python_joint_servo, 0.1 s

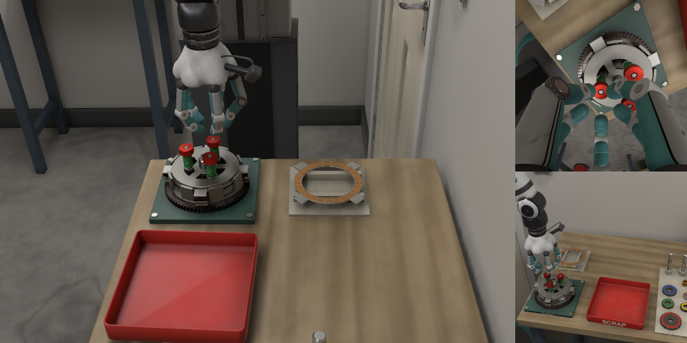R joints 0 25 130 0 25 84, 451 4 986, 0 0 -100, 11 -99 0, 32, tips 0 -24 146, 22 -7 146, 14 19 146, -14 19 146, -23 -7 146. Torso joints 816. Base. Camera 1372 173 1562, -80 -8 -59, -7 100 -5
arm.servo_j([-0.006, 0.428, 2.275, 0.004, 0.436, 1.468])
arm.gripper.move(0.032)
arm.move_thumb(0.000, -0.024, 0.146)
arm.move_index(0.022, -0.007, 0.146)
arm.move_middle(0.014, 0.019, 0.146)
arm.move_ring(-0.014, 0.019, 0.146)
arm.move_little(-0.023, -0.007, 0.146)
torso.move(0.816)
base.move(0.000, 0.000, 0.000)

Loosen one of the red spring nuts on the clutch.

arm.servo_j([-0.009, 0.450, 2.271, 0.002, 0.419, 1.538])
arm.move_index(0.023, -0.008, 0.147)
arm.move_middle(0.014, 0.020, 0.146)
arm.move_ring(-0.014, 0.020, 0.146)
arm.move_little(-0.023, -0.008, 0.146)
